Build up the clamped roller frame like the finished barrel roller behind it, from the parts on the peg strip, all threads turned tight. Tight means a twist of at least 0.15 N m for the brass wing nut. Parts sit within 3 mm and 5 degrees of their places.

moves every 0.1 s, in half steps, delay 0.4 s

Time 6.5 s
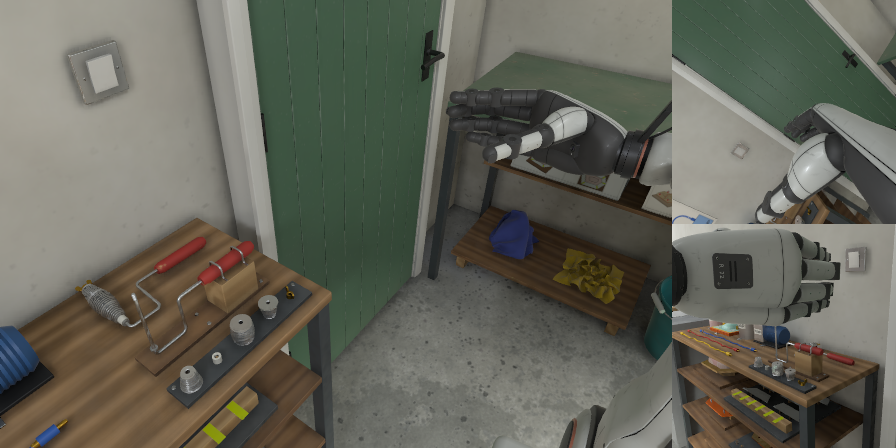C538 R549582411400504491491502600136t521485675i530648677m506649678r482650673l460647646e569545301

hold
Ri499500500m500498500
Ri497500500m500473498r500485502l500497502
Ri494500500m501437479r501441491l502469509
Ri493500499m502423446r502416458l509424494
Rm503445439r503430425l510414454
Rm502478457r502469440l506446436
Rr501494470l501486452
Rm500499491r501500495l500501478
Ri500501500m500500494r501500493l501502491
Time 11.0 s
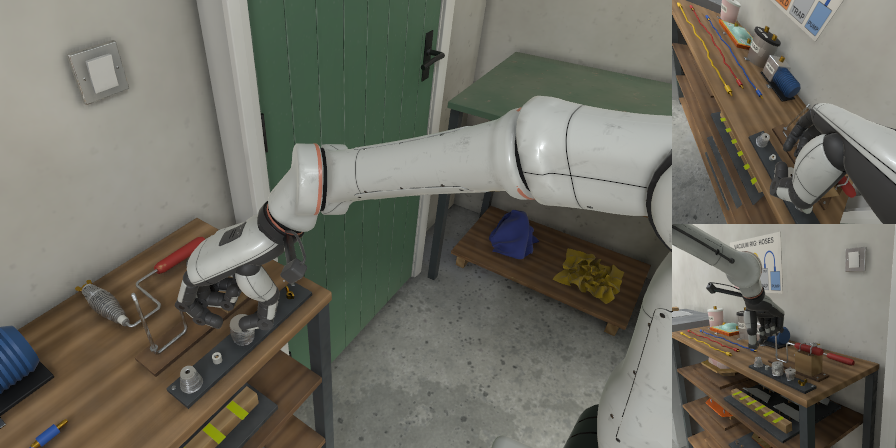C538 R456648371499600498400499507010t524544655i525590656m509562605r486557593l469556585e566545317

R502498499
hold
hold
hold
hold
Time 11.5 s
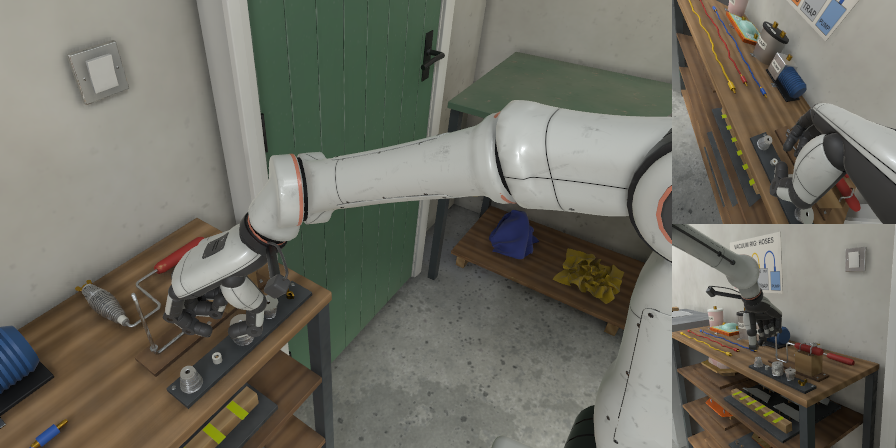C538 R454649371500600500400500506010t524544655i525590656m509562605r486557593l469556585e564545317

hold
R504498501
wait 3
R498504501
R497512503
R492524507
R488534510
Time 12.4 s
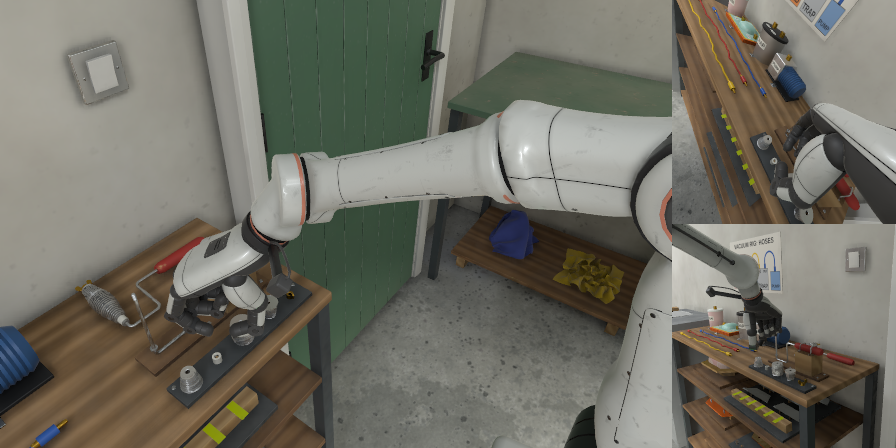C538 R455648371500600500400500506010t524544655i525590656m509562605r486557593l469556585e565545317

R485544513
R483546514
R485544513
R487536512
R492526509503500501500
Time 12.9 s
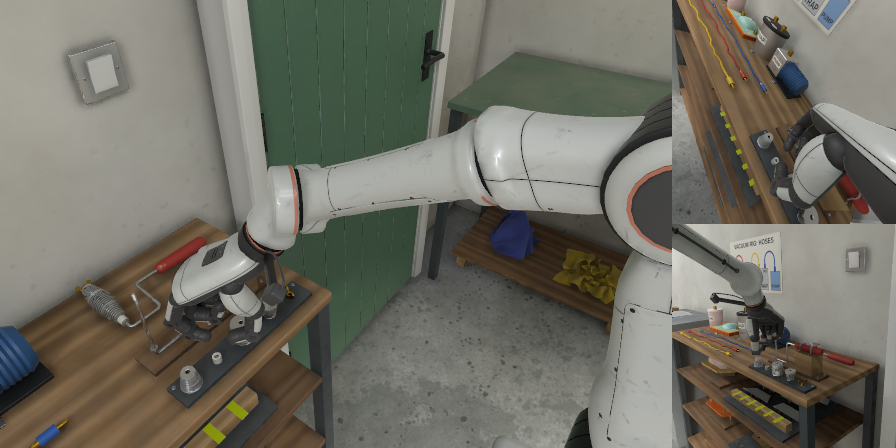C538 R452656373500600500400500506010t524544655i525590656m509562605r486557593l469556585e559546321

R495516506
hold
hold
R502498499
hold
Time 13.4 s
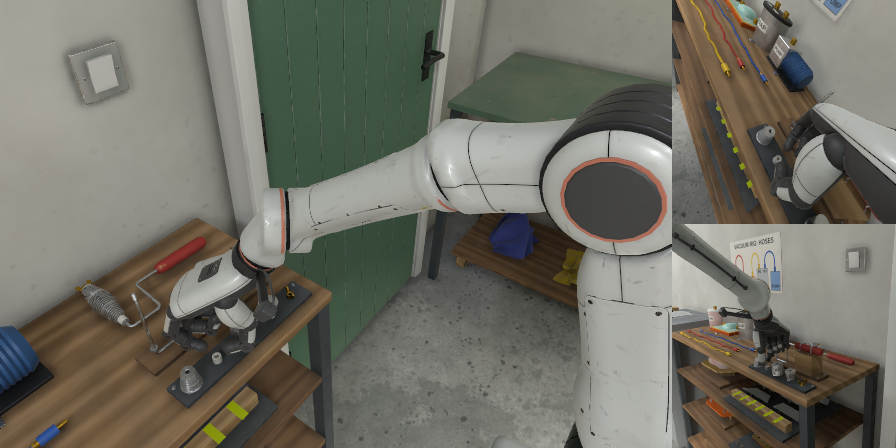C538 R448665376500600500400500506010t524544655i525590656m509562605r486557593l469556585e553548326

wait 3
R502502499
R502506499
R502512499
R499516498
R499520498
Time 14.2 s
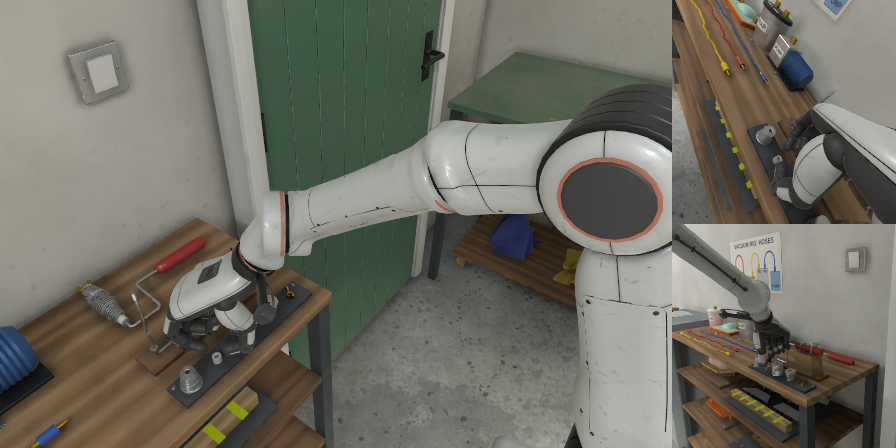C538 R448666377500600501400500506010t524544655i525590656m509562605r486557593l469556585e553548326

R502518499500498500500
R502514499
R500508500
hold
Ri500501501
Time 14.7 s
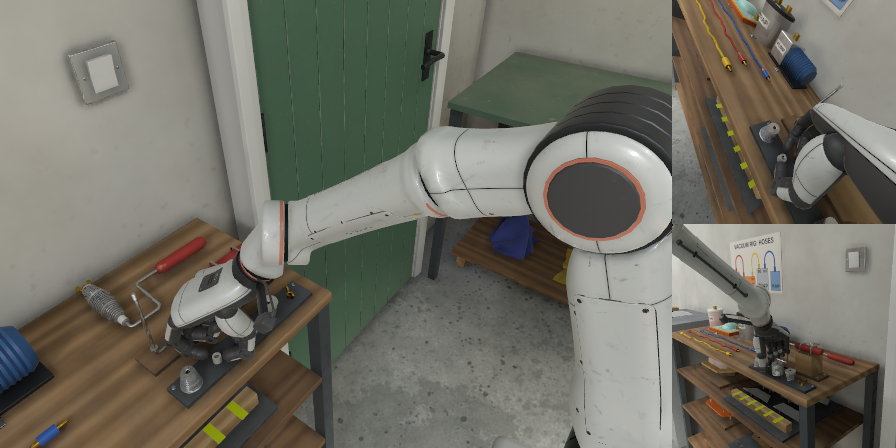C538 R448671376500600501400500505010t524544655i525590656m509562605r486557593l469556585e550549328

Rt500503500i500499501
Rt500505500i500496501
hold
R504504499500500500500t500504500i500496501
Ri501496501
Rt500497500
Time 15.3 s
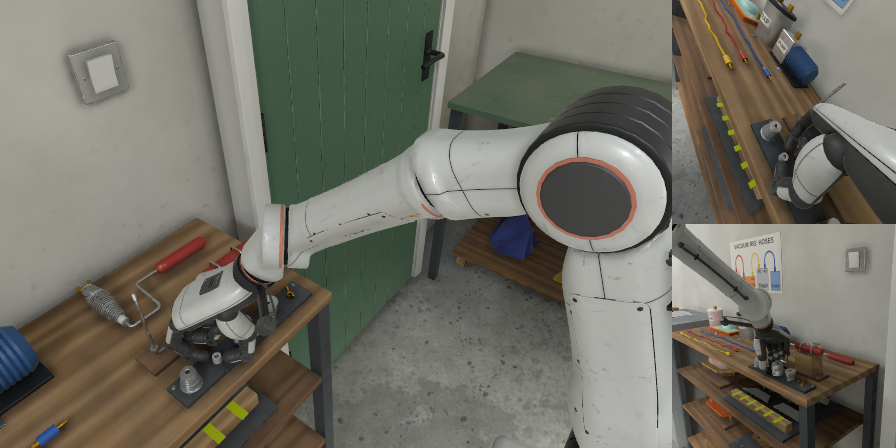C538 R448671376500600501400500506007t525546655i525588656m509562605r486557593l469556585e550550328

Ri500496501
Ri500496501
Ri500496501
Ri500496501
Rt500504499i500499500l501500499
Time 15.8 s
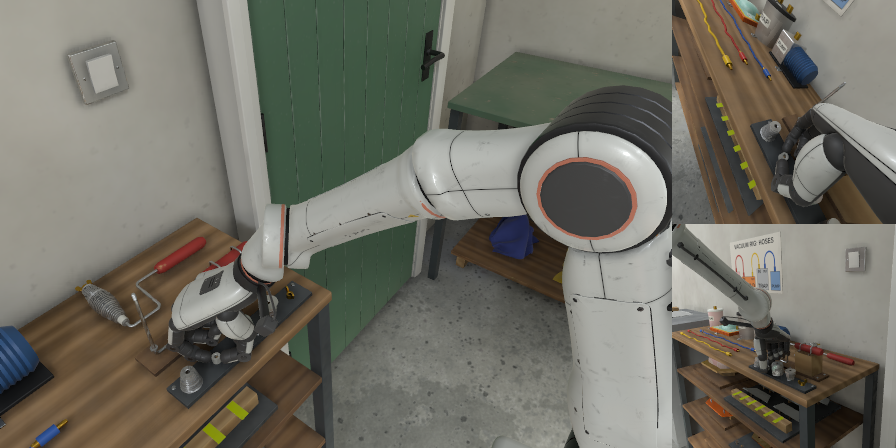C538 R448671376499600501400499506004t524547655i526582656m509562605r486557593l469556585e550549328

Rt500506498i500498498m500500496r499501497l501500497
Rt500506498i500497498m500499495r500500496l501501496
Rm500500495r500500496
Rm500500495r500500496l501501496
R504498499t501504499m500500496r500500496
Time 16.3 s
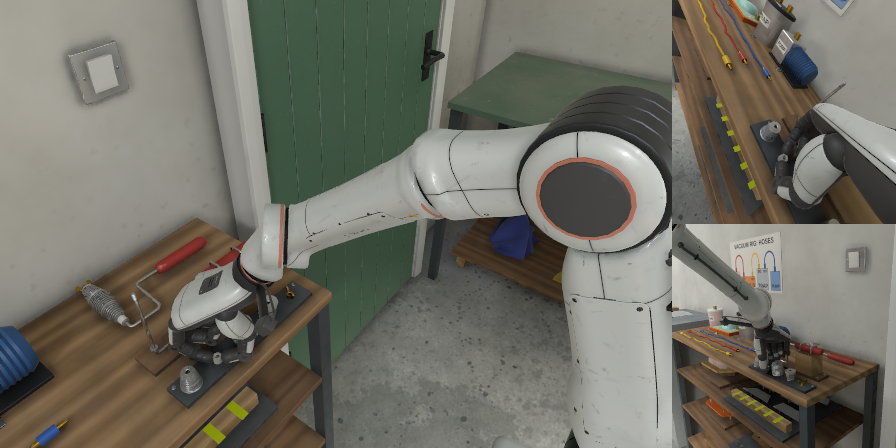C538 R448671376499600501400499506001t524548654i526580655m509562603r486557592l470556583e550550328

R504492499m500500496r500501496l500501497
R502480499m500500496r500501496l500501497
R502470499
R502460499i501496498m500500496r499501496l500501497
R499452498
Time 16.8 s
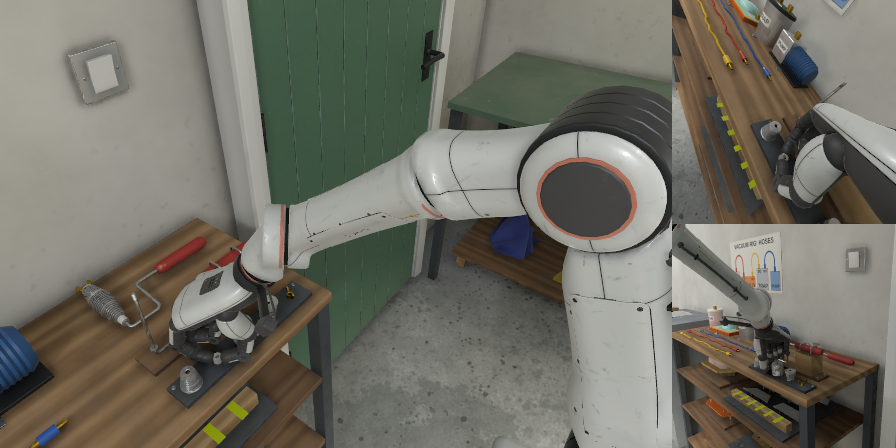C538 R448671376500600500400500506001t524549654i526580656m509562596r486557585l470558578e550549328

R493442498500502500500m500501497r499501497l500501497
R484432497500504500500
R477420495500506500500m500502498r500502499
R472412492500506500500
R466408492500506500500
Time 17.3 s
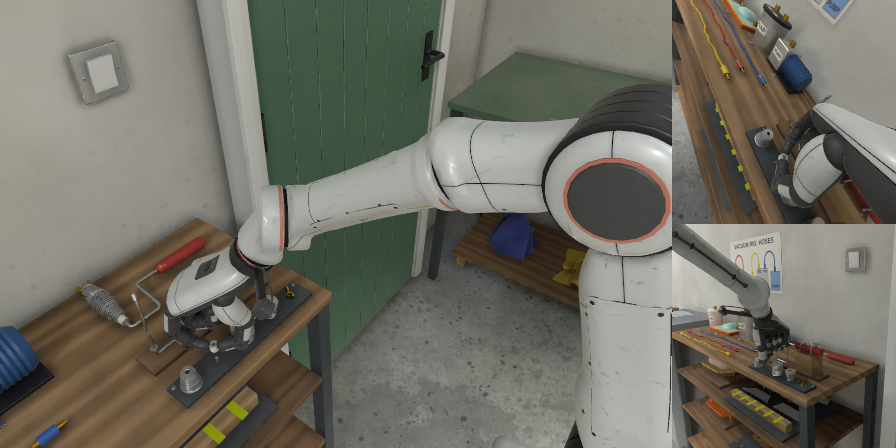C538 R447660376499600501400499506001t525549654i526580656m509562591r486558581l469559574e554548324

R463414495500508500500r500502499
R454428502498508501500
R446450509498508501500
R442476516500506500500
R443492518500504500500
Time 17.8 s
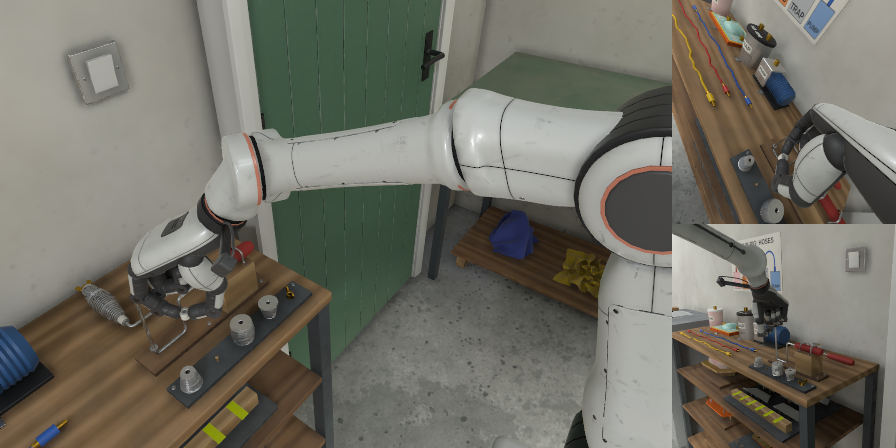C538 R439637374499600501401499513002t525549654i526580656m509564589r486560580l469559573e557547321

R455502516501504502500
R472504511
R489500505
hold
hold
